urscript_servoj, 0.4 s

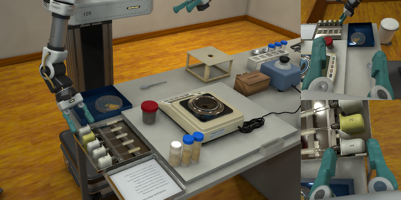R joints 8 70 -16 103 -47 -45 -143, 497 -285 49, 63 19 -75, 12 -98 -15, 47. L joints 69 40 49 118 -143 -65 -152, 397 154 335, 5 -92 -38, -95 7 -30, 72. Torso joints 731. Camera 1298 -547 657, -71 46 -53, 52 85 3
servoj([0.1410, 1.2278, -0.2853, 1.8023, -0.8230, -0.7935, -2.4980]) # right
rq_move(89) # right
servoj([1.2029, 0.7026, 0.8628, 2.0661, -2.4888, -1.1347, -2.6593]) # left
rq_move(0) # left
set_torso([0.731])

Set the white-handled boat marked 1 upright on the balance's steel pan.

servoj([0.1388, 1.2418, -0.2830, 1.7882, -0.8151, -0.7906, -2.4992]) # right
rq_move(156) # right
